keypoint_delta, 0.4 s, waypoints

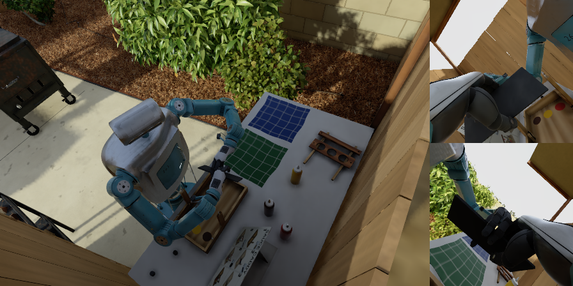R -109 1066 573, 31 75 59, 31 -66 68, 26, tips 15 26 125, 21 67 126, 4 67 126. L -147 1077 591, -28 77 -58, 34 64 69, 61, tips 16 -9 125, 21 -88 125, 4 -82 125. Base. Camera 1330, -12 81 58, 99 15 0

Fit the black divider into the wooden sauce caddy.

R501502501502494506497505495t500505500i500494500m500495500 L500500500495490490505509510t502481498i499514500m500502500 B500500500
